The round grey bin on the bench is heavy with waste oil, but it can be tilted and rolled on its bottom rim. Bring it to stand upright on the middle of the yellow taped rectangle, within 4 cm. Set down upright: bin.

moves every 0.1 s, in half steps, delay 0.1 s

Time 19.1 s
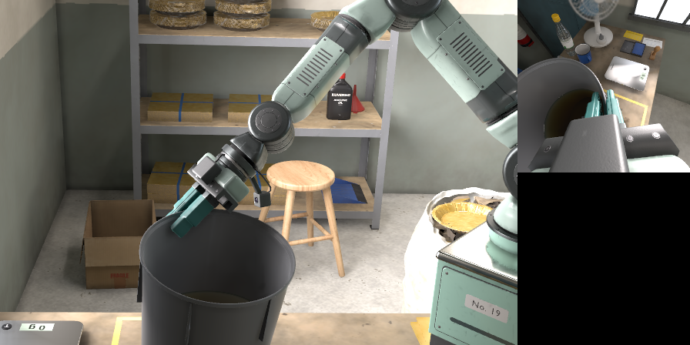C522 R471645545434565463443489582014e567558598

R476496476502480501500
R474496476501480502500
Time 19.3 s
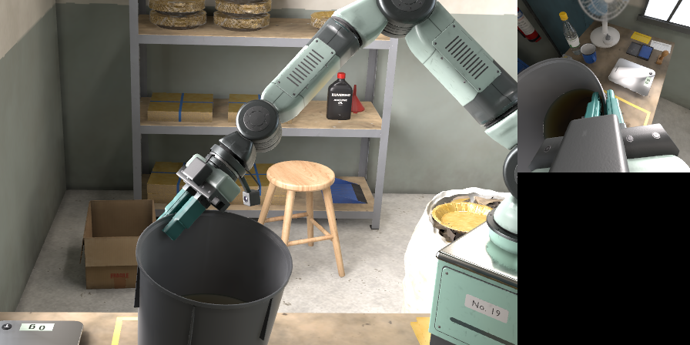C522 R468646543437565458437489577014e565561598

R470498478500478500500
R468500476498478501500
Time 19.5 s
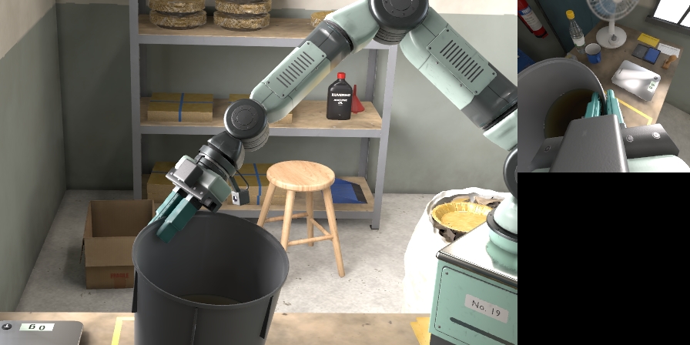C522 R465646540443566451429491570014e560566599

R465500475498478499500
R466500477498478499500e467540489
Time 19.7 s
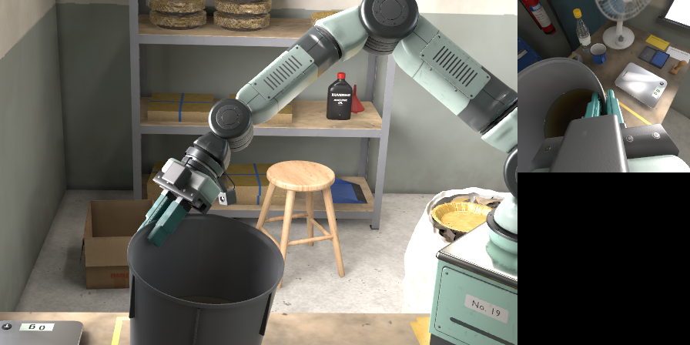C522 R462647538448567447425492565014e558569599

R468500478498480501500
R472500483496486501500
